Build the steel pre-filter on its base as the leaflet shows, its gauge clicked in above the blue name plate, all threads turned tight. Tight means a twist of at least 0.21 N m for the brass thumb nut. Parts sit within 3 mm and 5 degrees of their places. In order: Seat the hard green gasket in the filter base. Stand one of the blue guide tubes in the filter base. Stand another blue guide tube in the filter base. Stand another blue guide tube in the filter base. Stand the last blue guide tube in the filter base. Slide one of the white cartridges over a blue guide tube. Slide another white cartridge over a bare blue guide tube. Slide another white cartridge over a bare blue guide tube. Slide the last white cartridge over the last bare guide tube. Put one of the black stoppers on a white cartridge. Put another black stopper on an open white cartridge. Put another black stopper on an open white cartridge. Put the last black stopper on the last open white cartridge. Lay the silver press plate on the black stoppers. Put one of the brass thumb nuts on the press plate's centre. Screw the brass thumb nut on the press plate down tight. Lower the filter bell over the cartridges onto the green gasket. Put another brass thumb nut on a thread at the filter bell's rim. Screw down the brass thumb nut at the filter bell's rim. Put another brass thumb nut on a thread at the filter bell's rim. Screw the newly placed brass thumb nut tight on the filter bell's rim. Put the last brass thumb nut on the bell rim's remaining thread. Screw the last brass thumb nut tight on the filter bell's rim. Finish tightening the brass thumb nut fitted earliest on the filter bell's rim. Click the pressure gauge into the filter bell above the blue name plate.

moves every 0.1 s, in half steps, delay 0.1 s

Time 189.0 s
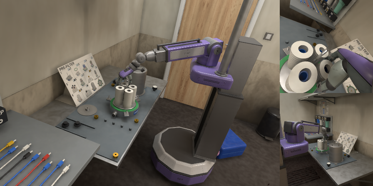C529 R491666566502600502409503458067t515506622i524589623m507588623r492531574l482532565e538609586

Rr500501503l500501502
Ri500499500r500500503l500500505
R501482502t500504500i500495500m500496500
R501456502t500507500i500492500m500493500l500500503
R496446515500496500500t500510500i500490500m500490500
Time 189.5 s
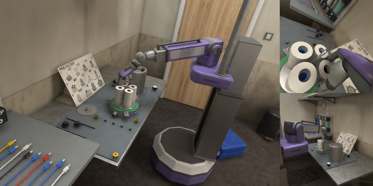C529 R491664566502600502409503458062t515508622i524585623m507586623r492531578l482532570e538609586

R487454539500490500500t500509500i500495500
R473474571500484500500t500507500i500495500m500495500
R463494602500480500500t500501500i500499500m500499500
R456510623498476501500t500502499i499494500m500494499r500500498l501500499
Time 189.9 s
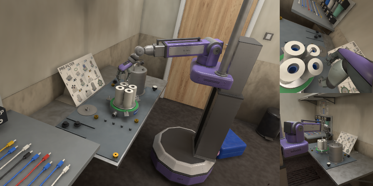C529 R487656576502600503413503451044t515519622i524577623m507577623r492531578l482532570e535602592

R455522630498474501500t500495500i500498500m500497500r499500500l500500501
R460530630498476501500t500499500i500498500
R462536631500476500500
R467540631500478500500t501512498i499494500m500495499r500500498l501500499
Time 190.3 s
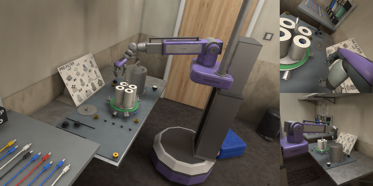C529 R478661601501600501423502437043t515516622i524574623m507574623r491531578l481532571e523605616

R467542631501478502500t500502500i499500500m500501500r500500499l501501500
R472546629500480500500t500503500i500499500m500499500
R476550627500482500500t499498501i501503500m500503500
R478556626500484500500
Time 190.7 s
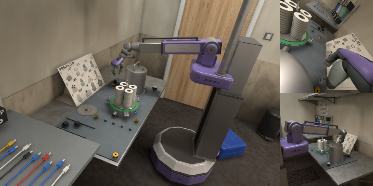C529 R472670626501600501433501426037t516521622i523573623m507573623r491531578l482532570e513613640

R482560622498484501500
R487572613500486500500
R491584598500488500500
R495584568
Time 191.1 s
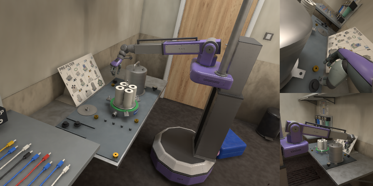C529 R468684650500600500441500419039t515521622i524574623m507575623r491531578l482532570e505625663

R499570536
R500544511
R503518501
hold
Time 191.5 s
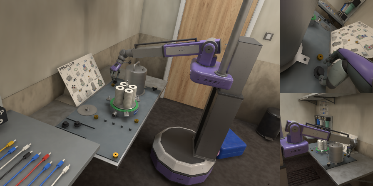C529 R468697656500600500443500418039t515521622i524574623m507575623r491531578l482532570e502638672

hold
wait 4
R502496499
hold
hold
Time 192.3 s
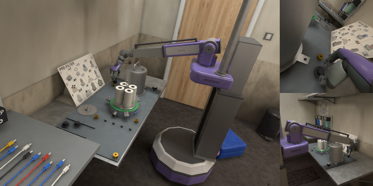C529 R468697656500600500443500418039t515521622i524574623m507575623r491531578l482532570e502638672

hold
R503518501
R504536500t500503500i500498500m500499500
R504532500t500507500i500494500m500495500
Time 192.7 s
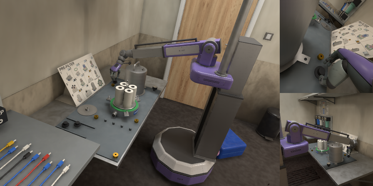C529 R468699656500600500443500418039t515521622i524574623m507575623r491531578l482532570e502639671

Rt500510500i500491500m500492500
Rt500511499i500489499m500490500
Rt500505500i500494500m500489500
R503498501t500500499m499500500
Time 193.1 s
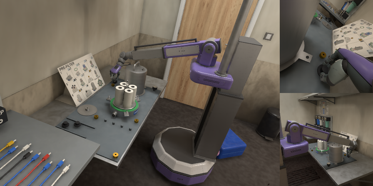C529 R468702656500600500443500418021t515530622i524565623m507567623r491531578l482532570e503643672

Rt501506498i499498500m500500499l501500500
Rt501513496i499497499m500498498r501499496l501499496
Ri499496499m500496498l502499496
Ri499494499m500494498r500499496
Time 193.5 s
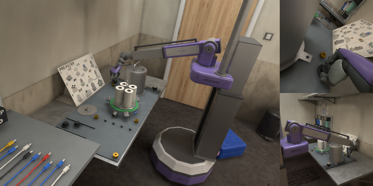C529 R468702656500600500443500418019t515531622i524565623m506567623r492531576l482532568e503643672

Ri499493499r500499496l502500496
Rm500493498r500499496l501499496
Rt501511497r500499496l501499496
Rt502512496r500499496l501499496
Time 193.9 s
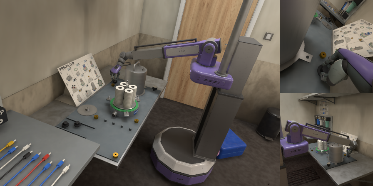C529 R468702656500600500443500418019t515531622i524564623m507566623r492530572l483531563e503643672

R501480497500498500500r500499496
R501448493t502513496r500499496l501500497
R505416476500496500500r500499496
R509396452500496500500r500500496l500501499
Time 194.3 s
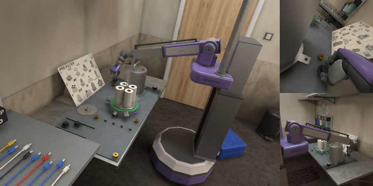C529 R468696655500600500443500418019t515531622i524563623m507566623r492528568l484530559e502639671

R516396427500494500500t502514495i499493499m499493498l500501499
R520404408t502515494r500500497
R522418394498498501500r500500497
R527428385t502515495m500493497
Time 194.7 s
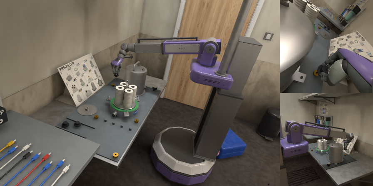C529 R471676640500600501446501416018t515531622i524563623m506566623r492528565l483531557e505622660

R530436381497504499500i498493498
R533444378497506499500
R535448377498508501500
R537452376498510501500
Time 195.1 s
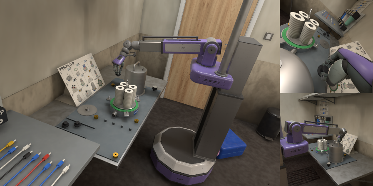C529 R477664616500600500444500417018t515531622i524564623m506566623r492528564l483531557e512610639

R537454378498510501500
R538454375497510499500
R539458377497510499500
R538460375498512501500
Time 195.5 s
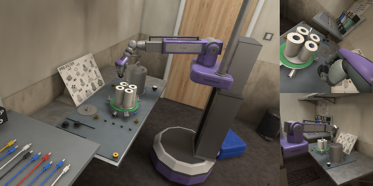C529 R484655591500600500438500422018t515531622i524564623m506566622r492528564l483531557e522603617

R536468385498510501500
R532480400498506501500
R523498428496504502500
R513516461
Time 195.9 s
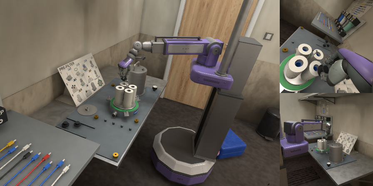C529 R490650569500600500433500426018t515531622i524564623m506566622r492528564l483531557e530597598

R505522487
R502514499
hold
hold
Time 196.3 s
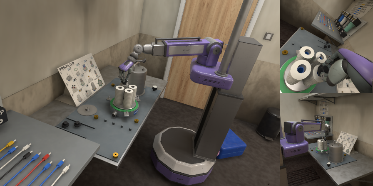C529 R491654566500600498433499426018t515531622i524564623m506566622r492528564l483531557e532600594

hold
hold
hold
hold
R502498504
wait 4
R503498503499500503500
R505500502500500504500
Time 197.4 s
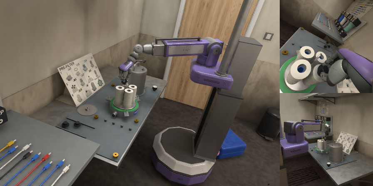C529 R491654566500600498433498426018t515531622i524564623m506566622r492528564l483531557e532601594

R503504503500500504500
R502508504
R502508504
R503508501
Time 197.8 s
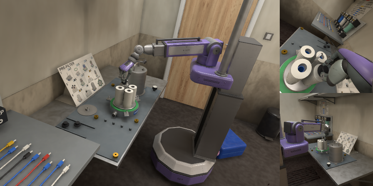C529 R491655567497600498433497426018t515531622i524564623m506566622r492528564l483531557e533602594

R503508501t501514495
R501510502
R502510504
R501508502
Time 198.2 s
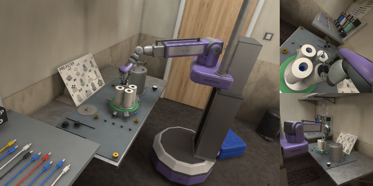C529 R491657566497600498433497426018t515531622i524564623m506566622r492528564l483531557e533603594

hold
hold
R501498502
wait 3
Rt501509497i499496499m500496498r500500499
Rt500501500i500499500m500499500r500500499
Rt500499500i500501500m500501500r499500500
Rr499500500
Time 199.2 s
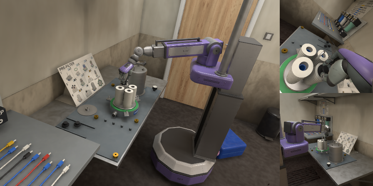C529 R491658567497600498433497426021t514530622i524565623m506567623r492528565l483531557e533604594

Rt500499500i500501500m500501500r500500499
Ri500501500m500501500r500500499
Rt500496500i500504500m500504500
Rt500493500i500506500m500506500r500501504l500500502
Ri500506500r500501506l499500509
Rt501497500m500502500l500500507
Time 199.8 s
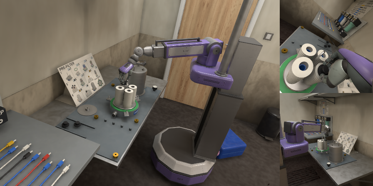C529 R491658567497600498433497426031t514524622i524570623m506572623r492529567l483531558e533604594

Rr499502508l500501509
Rr499502506l500501506
Rl500501506
Rr500501503l500501502
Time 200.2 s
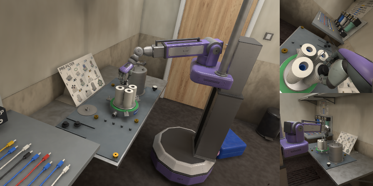C529 R491658567497600498433497426035t515523622i524572623m506573623r492531576l482531568e533604594

Rl500501502
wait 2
R501482502
R497468503
R484466509
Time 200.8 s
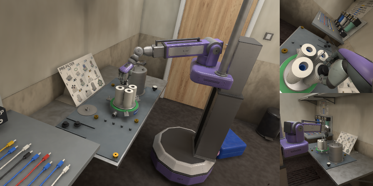C529 R491657567497600498433497426035t515523622i524572623m506573623r492532578l482532570e533604594

R465476516
R443484524
R431488527
R439492525
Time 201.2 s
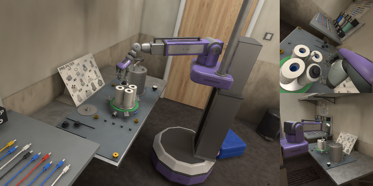C529 R485652569497600498433497426035t515523622i524572623m506573623r492532578l482532570e527600596

R456494520
R478496510
hold
hold
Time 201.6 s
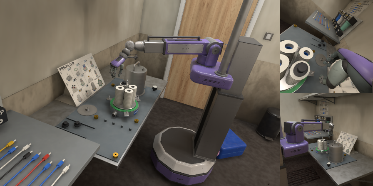C529 R475651573498600498433497426035t515523622i524572623m506573623r492532578l482532570e517599599

hold
hold
hold
B500503500
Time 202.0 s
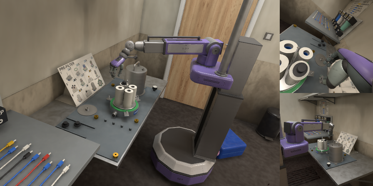C529 R475651572497600498433497426035t515523622i524572623m506573623r492532578l482532570e517599599

B499510500
B499517500
B498523500
B498530500
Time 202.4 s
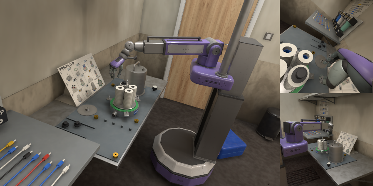C529 R474651567497600498433497426035t515523622i524572623m506573623r492532578l482532570e517599595

B497537500
B497543500
B497548500
B496552500
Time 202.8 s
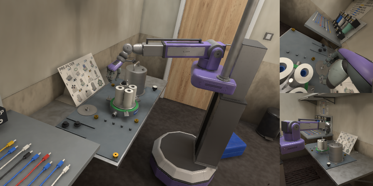C529 R472651551497600498433497426035t515523622i524572623m506573623r492532578l482532570e515599580

B495557500
B495561500
B495566500
B495568501
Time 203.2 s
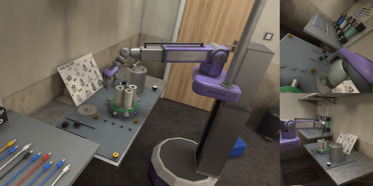C529 R468651526497600498433497426035t515523622i524572623m506573623r492532578l482532570e511599556

B495570501
B495571500
B495572500
B495571500
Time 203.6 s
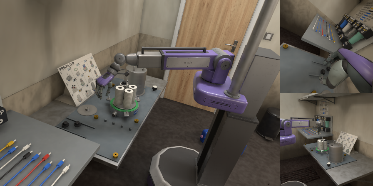C529 R464651495497600498433497426035t515523622i524572623m506573623r492532578l482532570e507599526

R502498504 B495571500
B495569500
B495568500
B495566500
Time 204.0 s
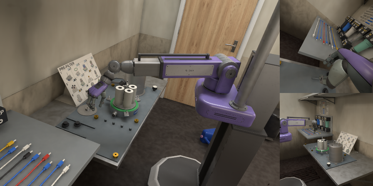C529 R459651466497600498433497426035t515523622i524572623m506573623r492532578l482532570e502599496

B495563501
B496559501
B497553500
B497548500
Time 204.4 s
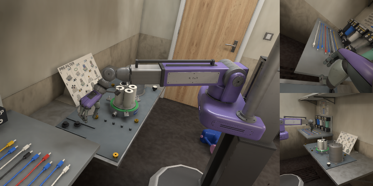C529 R456650440497600498433496426035t515523622i524572623m506573623r492532578l482532570e497600467

B497541500
B497534500
B497529500
B498523500
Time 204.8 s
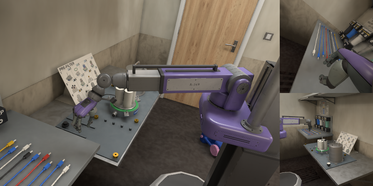C529 R454650423497600498433497426035t515523622i524572623m506573623r492532578l482532570e494600449

B499516500
B499508500
hold
hold
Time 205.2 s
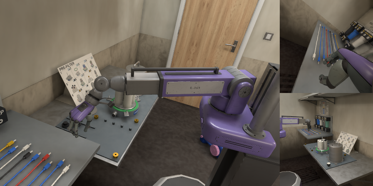C529 R453650417497600498433497426035t515523622i524572623m506573623r492532578l482532570e493600442

hold
hold
R488518527t500498500i500502500m500501500
R479534560m500502500
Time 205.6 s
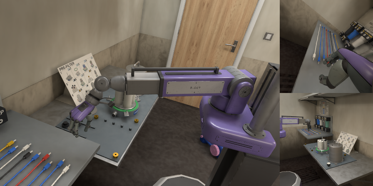C529 R453650417497600498433496426035t515523622i524573623m506573623r492532578l482532570e493600442

R466550592t500498500
R461560605
R459564615502500499500
R460566616
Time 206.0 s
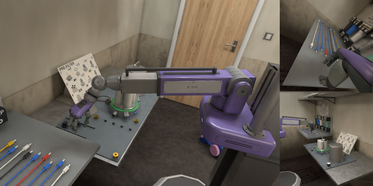C529 R447660436497600498433496426039t515521622i524574623m506575623r492532578l482532570e488607455

R459564619503500497500
R459564619
R458562617
R460562616502502499500
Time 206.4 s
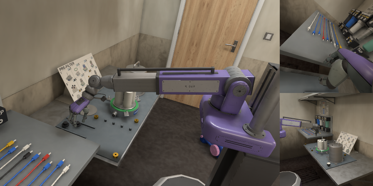C529 R439672460499600498433498426039t515521622i524574623m506575623r492532578l482532570e479617475

R460562616504502498500
R460562616
R461568609
R467570598502500499500
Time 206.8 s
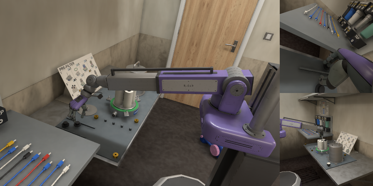C529 R431684483500600499433499426039t515521622i524574623m506575623r492532578l482532570e470627495

R477564565
R486554533
R493534510
hold
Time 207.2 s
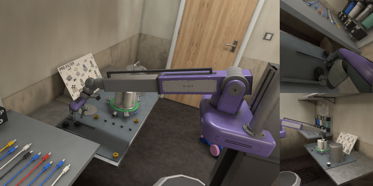C529 R427695495500600499433499426039t515521622i524574623m506575623r492532578l482532570e464638508

hold
hold
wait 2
R497506497
R496508495
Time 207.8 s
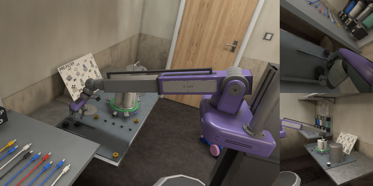C529 R427696495500600500433500426039t515521622i524574623m506575623r492532578l482532570e464639508

R496508495
hold
hold
R499524498
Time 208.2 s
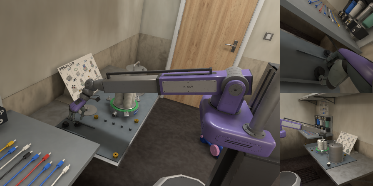C529 R427697494500600500433500426039t515521622i524574623m506575623r492532578l482532570e464640508

R500542500t500502500i500498500m500499500
R500536500t500506500i500495500m500495500
Rt500509500i500492500m500492500
R499506498t500511500i500490500m500490500
